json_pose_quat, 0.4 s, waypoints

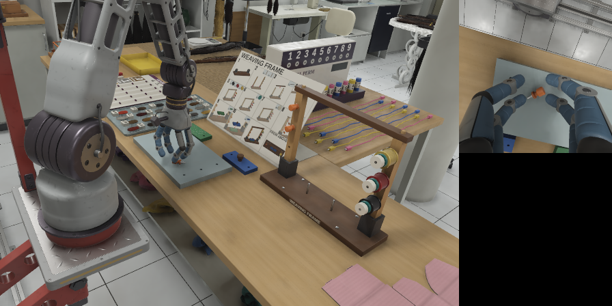R 584 170 67, -9 -4 -100, -31 95 -1, 32, tips 18 -24 146, 18 24 147, -18 24 146, -18 -24 147. Base. Camera 119 -678 648, 54 67 -51, 81 -59 8
{"arm": {"position": [0.584, 0.170, 0.067], "rotation": [0.047, 0.156, -0.987, 0.013], "gripper": 0.032, "thumb": [0.018, -0.024, 0.146], "index": [0.018, 0.024, 0.147], "middle": [-0.018, 0.024, 0.146], "ring": [-0.018, -0.024, 0.147]}, "base": [0.000, 0.000, 0.000]}

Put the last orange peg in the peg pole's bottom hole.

{"arm": {"position": [0.588, 0.179, 0.069], "rotation": [0.037, -0.087, -0.995, 0.001], "gripper": 0.031, "middle": [-0.018, 0.024, 0.147]}, "base": [0.000, 0.001, 0.000]}
